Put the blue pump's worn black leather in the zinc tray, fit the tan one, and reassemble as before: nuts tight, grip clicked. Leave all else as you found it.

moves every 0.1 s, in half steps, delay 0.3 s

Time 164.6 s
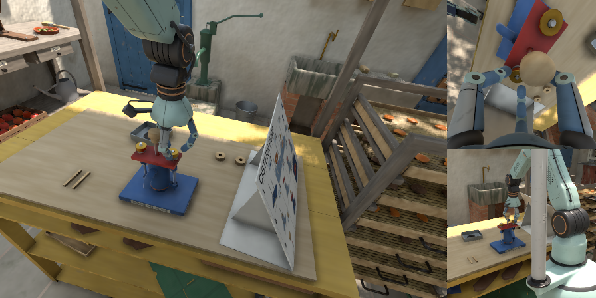C539 R476591357500600500522500598038t500470647i522513646m478513646e458476290

R503502527t500508497
R518500526t500508498
R529500518t500504499
R535500507t500501500
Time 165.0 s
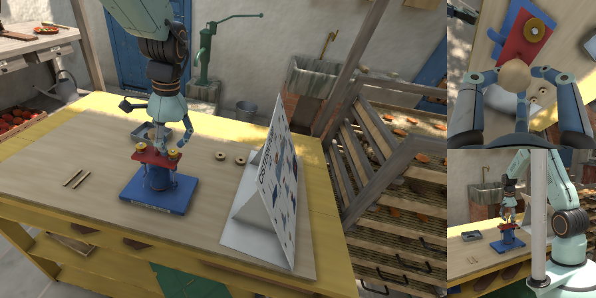C539 R472591361500600500522500598039t500470647i523513646m477513646e456478293

R534500492
R528500483t500497501
R519502475t500496501
R508502469t500494502
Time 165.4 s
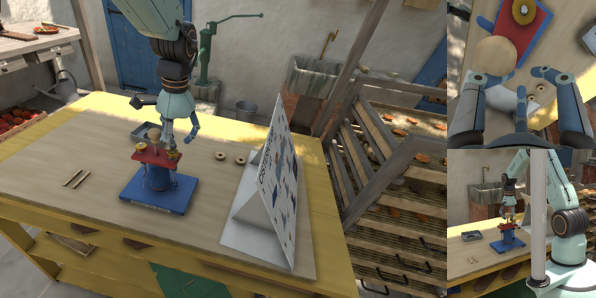C539 R477591366499600500522500598034t500478645i523513646m477513646e459480295

R495502471t500492503
R482502476t500491503
R470502486500500500500t500490503
R460502496t500490503
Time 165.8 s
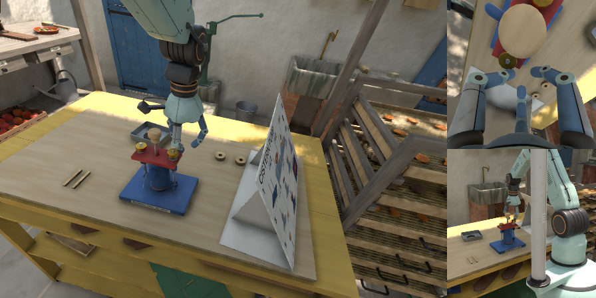C539 R482591361500600501522500598033t500480644i523513646m477513646e460479293

R458500508
R466500518t500502500
R479500523t500504499
R492500523t500505499
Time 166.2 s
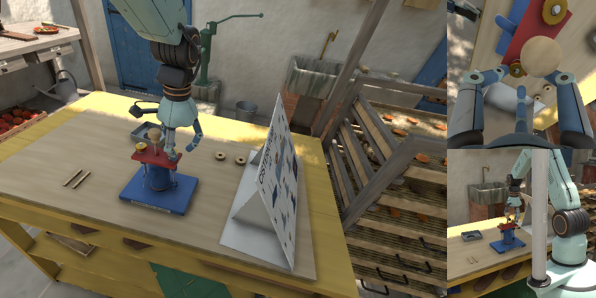C539 R478591357500600501521500598041t500467648i523513646m477513646e458477290

R504500523t500506498
R516502525t500506498
R529502520t500507498
R537500507t500507498
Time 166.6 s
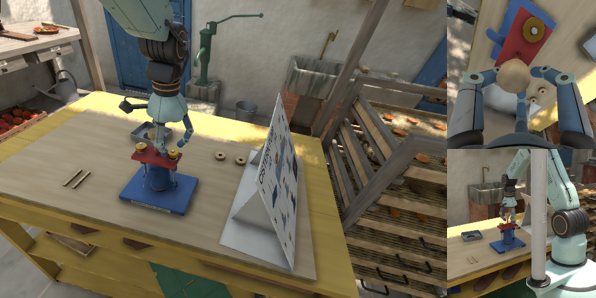C539 R472591362500600501522499598040t500468648i523513646m477513646e456478292

R540500491
R532500480t500500501
R519502473t500498501
R508502469t500496502
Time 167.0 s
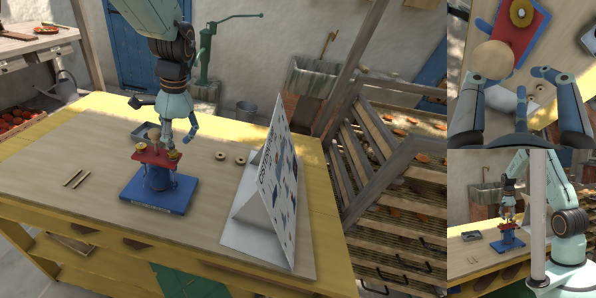C539 R477591366499600501522499597035t500477645i523513646m477513646e459480295

R495500473t500493502
R484500479t500491503
R470502486t500490503
R460502494t500489503
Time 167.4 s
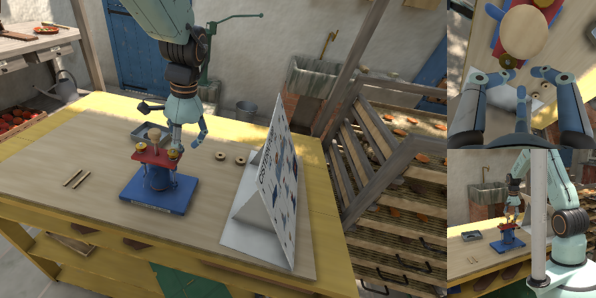C539 R482591361500600501522499598032t500481644i523513646m477513646e460479292

R452502507t500492502
R462500519
R479500523t500503500
R492500523t500505499
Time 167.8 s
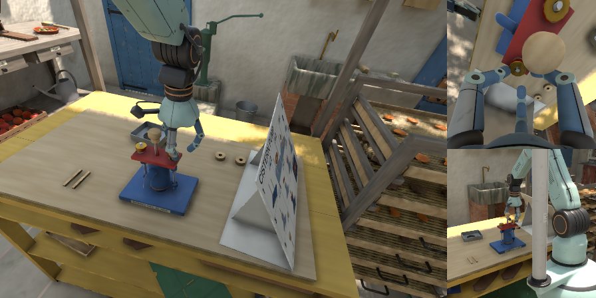C539 R478591357500600501521500598040t500468647i523513646m477513646e459477290

R503500525t500506499
R516502525t500506498
R529502518t500507498
R537500507
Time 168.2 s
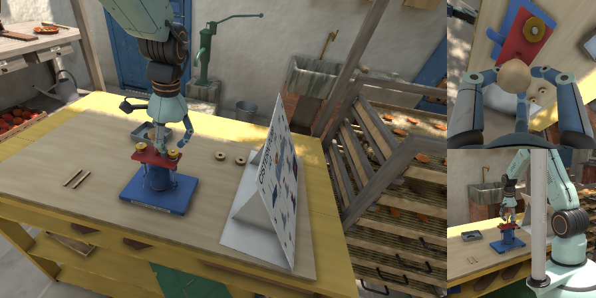C539 R472591362500600501522500598041t500467648i523513646m477513646e456478293

R544500492t500504499
R534500480t500499501
R519502473
R508502471t500496501
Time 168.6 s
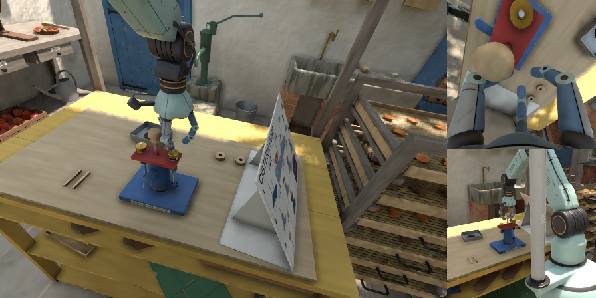C539 R476591366499600501523499597035t500477645i523513646m477513646e459480295

R495500473t500493502
R484500477t500491503
R470502484t500489503
R461502491t500488503
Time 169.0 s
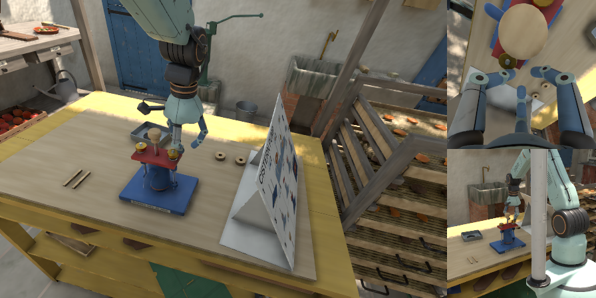C539 R482592361500600501522499598032t500480644i523513646m477513646e461479293

R461502491t500490503
R480500488
R496500487t500503500
Rt500505499i501500501m499501501
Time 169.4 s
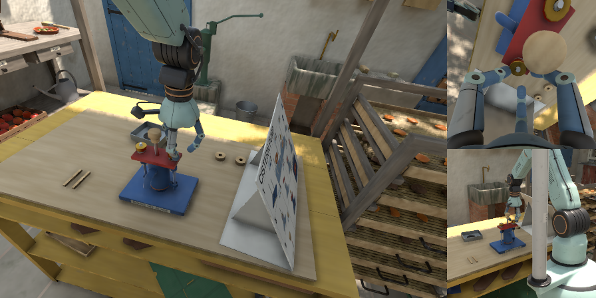C539 R478592357500600501521499598040t500469647i523513646m477513646e459477290

hold
hold
Ri501500500
hold
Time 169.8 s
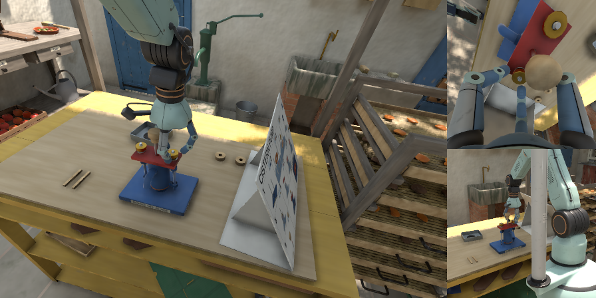C539 R476592355500600501522499598039t500470647i523513646m477513646e457475289

hold
hold
R502500511
R503500519
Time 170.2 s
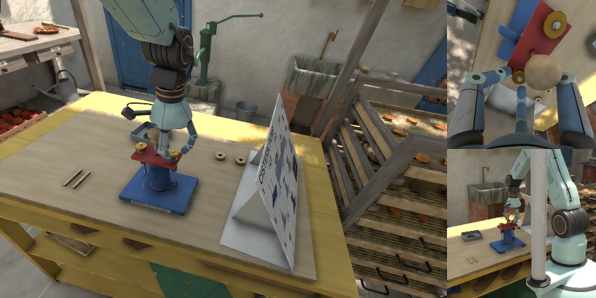C539 R476592355500600501522499598040t500472647i524513646m476514647e457475289

R490500520
R478500520
R481502523t500505499
R489502526t500506498
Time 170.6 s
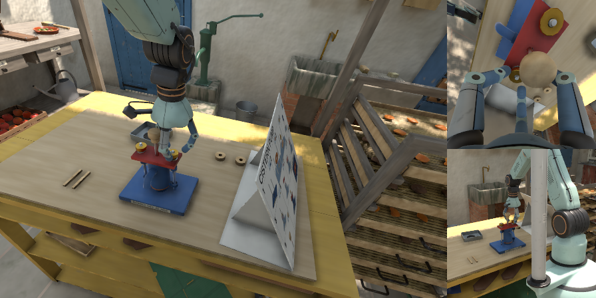C539 R476591357500600501522500598041t500469647i524513646m476514647e458476290

R503500527t500506498
R518500526t500506498
R529500518
R537500507
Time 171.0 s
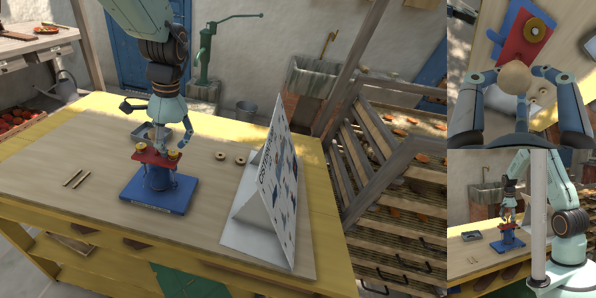C539 R472592361500600500522500598041t500470647i524513646m476514647e456478293

R538500493
R530502481t500497501
R517502473t500495502
R506500469t500494502
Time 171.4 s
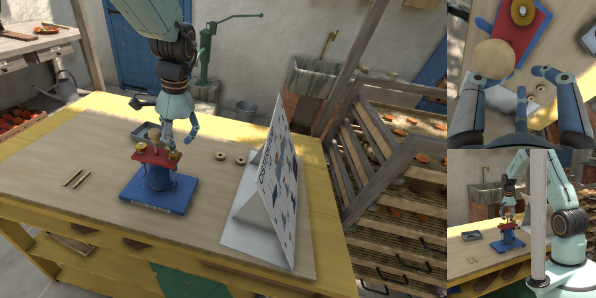C539 R477592366499600501522500597036t500477645i524513646m476514647e459480295

R495500471t500491503
R482500476t500490504
R470502486t500490503
R462502497t500492502
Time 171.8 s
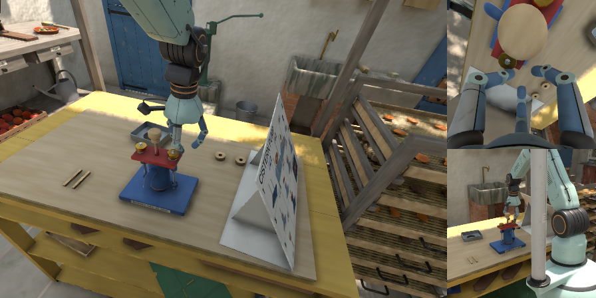C539 R482592362500600501522499598035t500479644i524513646m476514647e461479293

R462500509
R468500516t500502500
R480500521t500504499
R490500522t500505499
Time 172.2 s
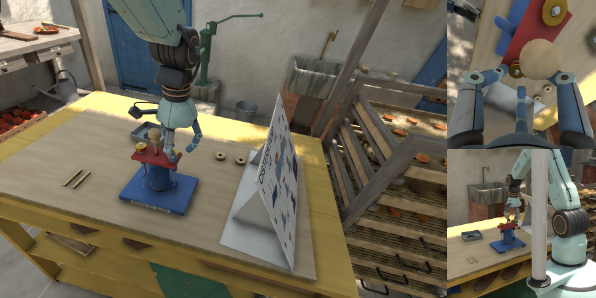C539 R477592357500600501521499598044t500466648i524513646m476514647e458477291

R503500525t500506499
R516502525t500505499
R527502517t500506498
R537500509
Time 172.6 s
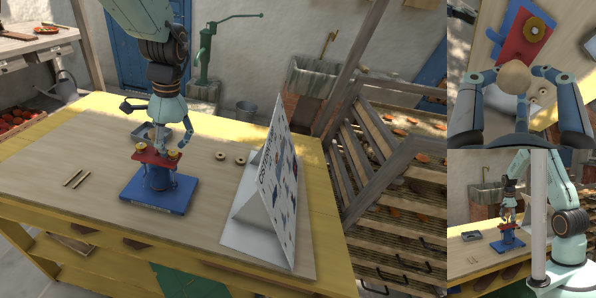C539 R472592361500600501522500598043t500467648i524513646m476514647e456478293

R548500495t500506498
R543502480
R522502470
R506500469t500496502
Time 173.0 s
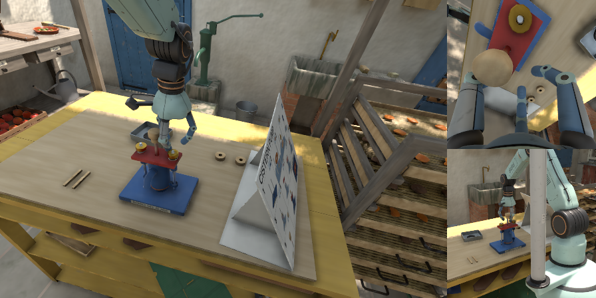C539 R475592366499600501523499597038t500475646i524513646m476514647e458481296

R493500470t500493503
R484500477t500491503
R470500484t500489503
R460502494t500489503
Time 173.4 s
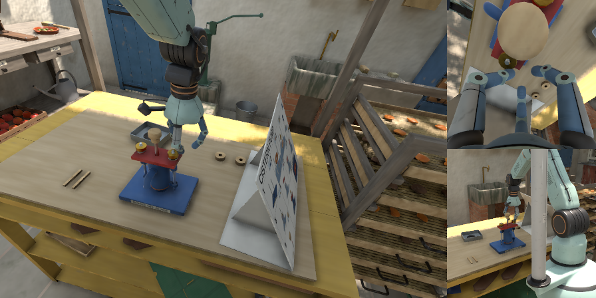C539 R482592361500600501522499598035t500479644i524513646m476514647e461479293

R458502508
R466500518t500501500
R480500521t500503499
R492500521t500505499
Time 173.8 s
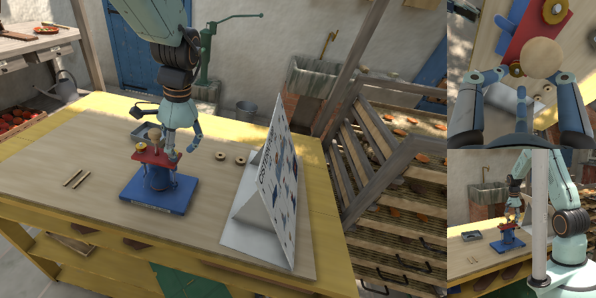C539 R478592357500600501521499598043t500466648i524513646m476514647e458477291

R504500523t500505499
R516500525t500506498
R529500520
R539502507t500507498
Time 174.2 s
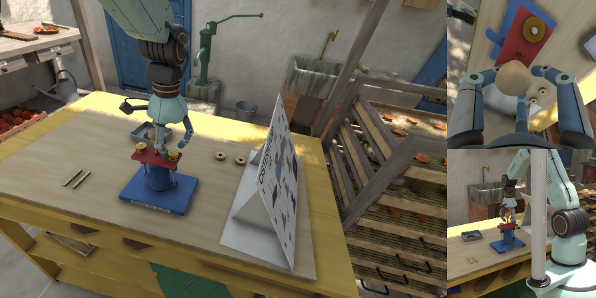C539 R472592362500600501522500598043t500467648i524513646m476514647e457478293

R546500492t500505499
R537500478
R520502471t500497501
R506500469t500495502
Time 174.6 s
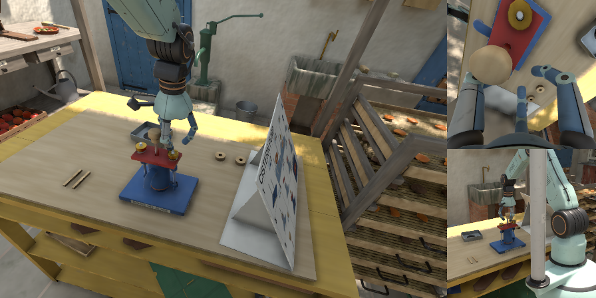C539 R476592366499600501523499597037t500475645i524513646m476514647e459481296

R495500471t500493502
R484502475t500490503
R470502484t500489503
R460502494t500488503
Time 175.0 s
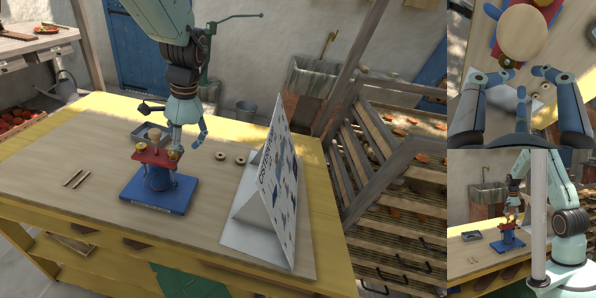C539 R482592361500600501522499598035t500480644i524513646m476514647e461479293

R458500508t500495501
R466500518
R480500521t500503500
R492500521t500504500
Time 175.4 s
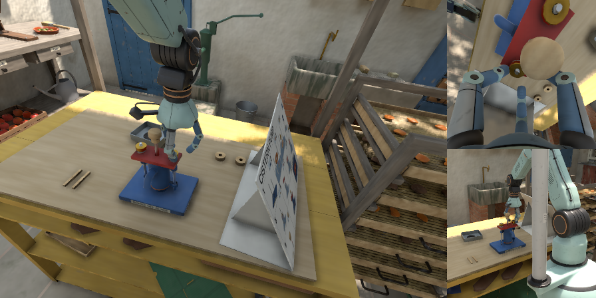C539 R478592357500600501521499598043t500467648i524513646m476514647e458477291

R504500523t500505499
R516500525t500505499
R529500520t500507498
R539502509t500508498
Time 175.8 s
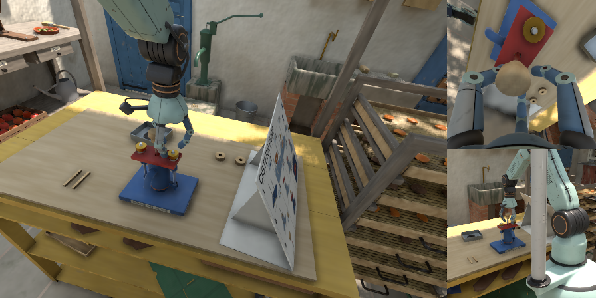C539 R472592362500600501522500598043t500467648i524513646m476514647e457478293

R546502492
R541500479
R522500470
R506500469t500495502
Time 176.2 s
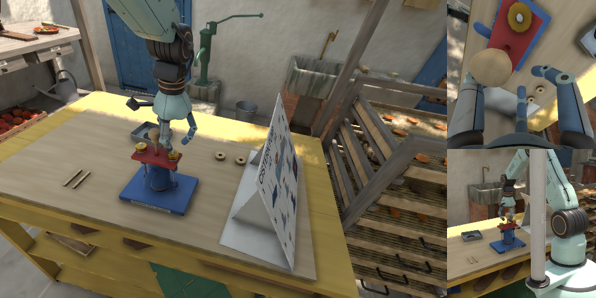C539 R475592366499600501523499597038t500475646i524513646m476514647e459481296

R495500473t500493502
R487502473t500490503
R487502473t500487504
R487500473t500485505
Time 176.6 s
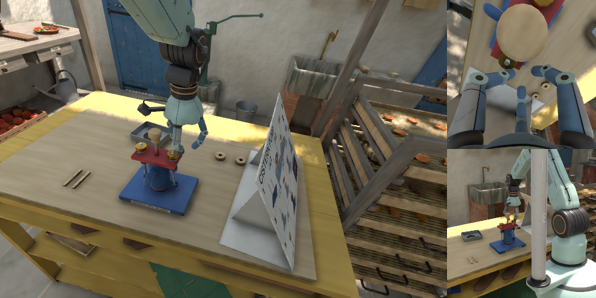C539 R482592361500600501522499598034t500480644i524513646m476514647e461479293

R475502481t500484505
R467500494t500495501
R478500498t500503499
R492500499t500505498
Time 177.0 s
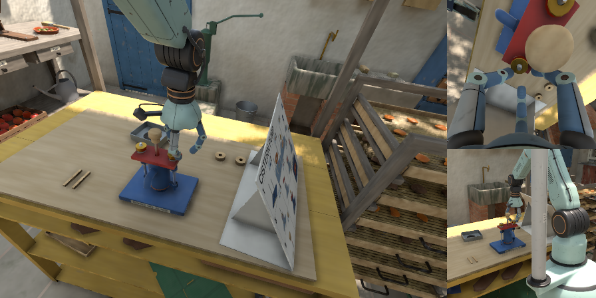C539 R480592356500600501522499598040t500472647i524513646m476514647e460477290

Rt500504499
hold
Rt500501500
hold
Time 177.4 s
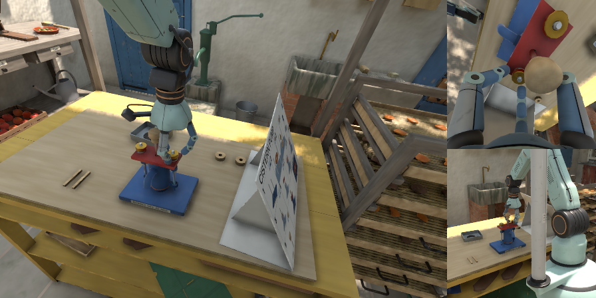C539 R476592355500600501522499598041t500470647i524513646m476514647e457476289

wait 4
R500500500500508500500
R500500500500518500500t500506500i495498500m505497500
R499504496500522500500t500504499i497499499m503498499
R497506493500522500500t500511496i487493495m514492494
R499504496500514500500t500505500i496498500m504497500
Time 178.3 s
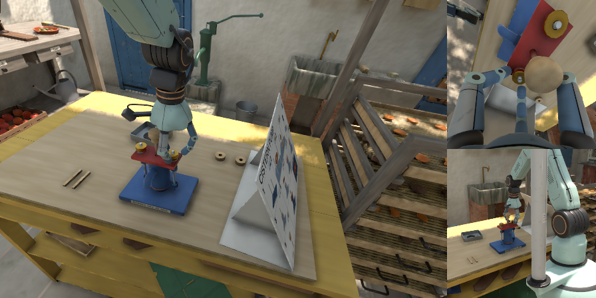C539 R476592355500600501523499597040t500472647i524513646m476514647e458476289

Rt500502501m498501501
Rt500502499i495497498m506496497
Rt500512494i482490490m519489489
Rt500518490i476486484m526485483
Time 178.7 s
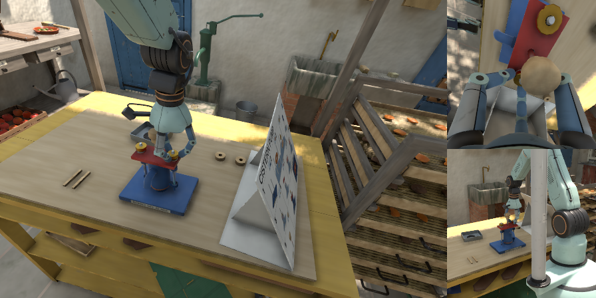C539 R476593354500600501538499592025t500480645i518510645m482511646e458476289

Rt500513493i481489488m520488488
R498498500500504500500i482489489m520489489
R498498500500518500500
R500498500500532500500t500514493i481489488m521488487
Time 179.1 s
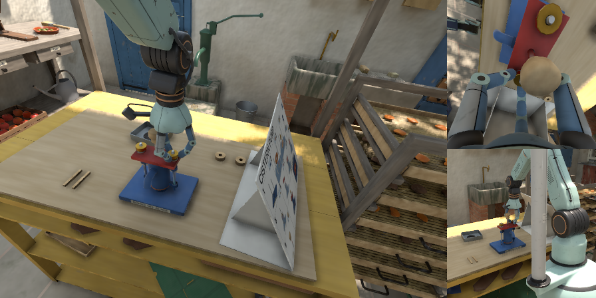C539 R476593354500600501538499592023t500481645i517510645m483510645e458476289

R498498500500538500500t500516492i477488486m524486485
R498498500500538500500t500515493i477490487m521486487
R498498500500536500500t500516492i476490486m522484486
R498498500500536500500t500518490i473489483m524482483
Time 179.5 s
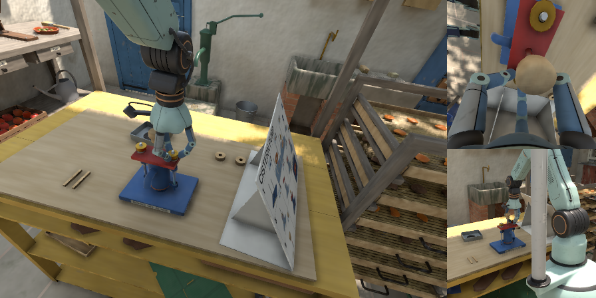C539 R476593354500600501550500587023t500481645i517508645m484511645e458476289

R498498500500536500500t500519489i471488481m525481481
R498498500500534500500
R498498500500528500500i471489481
R498498500500524500500
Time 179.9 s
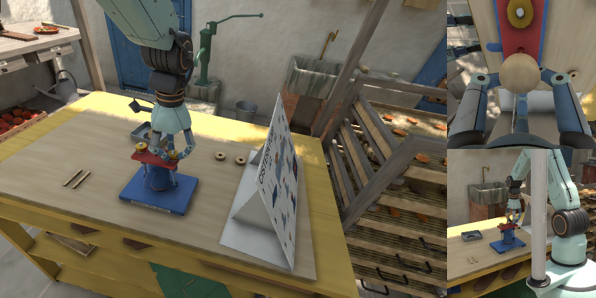C539 R476593354500600501572500570022t500481645i518508645m484512645e458476289

R498498500500520500500
R498498500500516500500
hold
Ri470490481m524480482
